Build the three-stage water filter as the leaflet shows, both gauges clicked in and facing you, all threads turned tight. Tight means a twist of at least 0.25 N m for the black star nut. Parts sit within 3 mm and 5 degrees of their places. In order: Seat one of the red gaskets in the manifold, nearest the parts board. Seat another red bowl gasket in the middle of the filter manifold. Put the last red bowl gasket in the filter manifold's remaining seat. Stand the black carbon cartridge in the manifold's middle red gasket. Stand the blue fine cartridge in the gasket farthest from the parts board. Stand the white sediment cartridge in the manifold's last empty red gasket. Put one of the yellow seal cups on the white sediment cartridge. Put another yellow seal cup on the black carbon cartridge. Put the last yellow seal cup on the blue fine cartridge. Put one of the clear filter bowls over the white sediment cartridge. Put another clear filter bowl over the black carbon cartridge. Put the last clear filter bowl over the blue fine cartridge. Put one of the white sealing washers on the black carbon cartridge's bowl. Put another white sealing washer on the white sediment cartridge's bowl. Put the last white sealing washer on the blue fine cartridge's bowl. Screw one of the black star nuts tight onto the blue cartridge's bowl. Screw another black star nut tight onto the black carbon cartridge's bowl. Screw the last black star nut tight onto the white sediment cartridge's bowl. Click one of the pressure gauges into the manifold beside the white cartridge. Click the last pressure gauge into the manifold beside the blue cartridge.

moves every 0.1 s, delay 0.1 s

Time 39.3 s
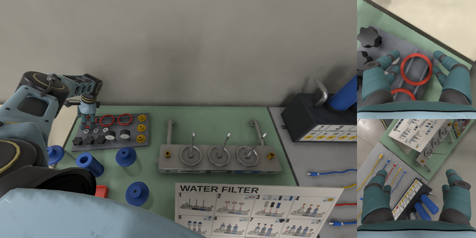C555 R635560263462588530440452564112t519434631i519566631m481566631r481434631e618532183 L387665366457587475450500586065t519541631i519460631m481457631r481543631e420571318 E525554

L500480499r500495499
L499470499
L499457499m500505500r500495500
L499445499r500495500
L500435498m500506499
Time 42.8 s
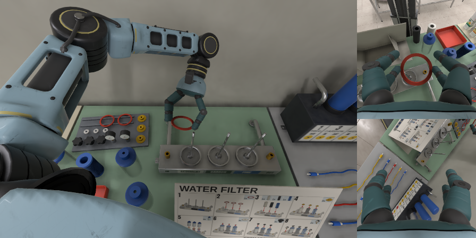C555 R635561263462588530440452564112t519434631i519566631m481566631r481434631e617532182 L506599321474561425405499532066t519541631i519459631m481458631r481542631e454544330 E525554

Lm500512499
hold
L501500498m500513499
hold
hold
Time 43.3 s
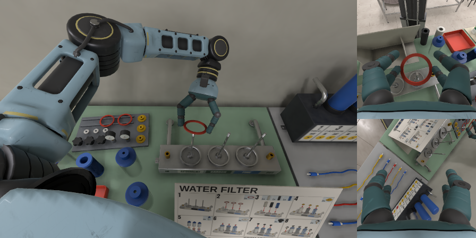C555 R635561263462588530440452564112t519434631i519566631m481566631r481434631e617532182 L514599319478559422404500527066t519541631i519459631m481458631r481542631e459546329 E525554

Lr500488499
Lm500513499
hold
hold
Lm500514499r500487499
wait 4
L497500500
hold
Lm500515499r500486499
hold
hold
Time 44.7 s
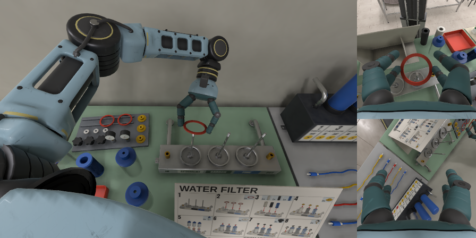C555 R635561263462588530440452564112t519434631i519566631m481566631r481434631e617532182 L514600318478559422404500527066t519541631i519459631m481458631r481542631e459546329 E525554

L498505502
L497512504
L497525504
L498537502
L498547500m500516499r500485499
L498553499
